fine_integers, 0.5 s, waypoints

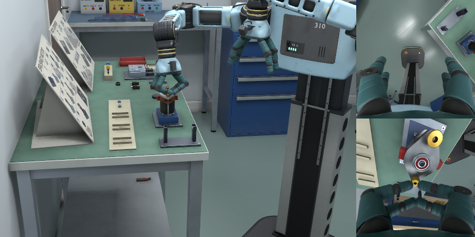R 444 -329 110, 12 23 -97, -88 47 0, 6, tips 18 -11 108, 19 11 107, -19 6 108, -19 -6 108. L 407 -51 273, 0 0 -100, 0 -100 0, 112, tips 19 66 131, 19 -66 131, -19 -66 131, -19 66 131. Base. Camera 1591 556 657, -74 -55 -40, -60 80 2
44426,-32908,10982,-15024,24932,1971,612,1834,-1143,10781,1857,1089,10725,-1857,638,10784,-1857,-642,10783,40705,-5104,27314,-31401,-1,19,11170,1857,6611,13104,1857,-6613,13101,-1857,-6613,13101,-1857,6614,13101,0,0,0

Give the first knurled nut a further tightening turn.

45356,-33705,10418,-7317,27916,959,197,1834,-989,10719,1857,889,10738,-1857,436,10614,-1857,-440,10612,40785,-5161,27279,-31403,0,36,11170,1857,6612,13103,1857,-6614,13101,-1857,-6613,13101,-1857,6616,13100,3,0,2
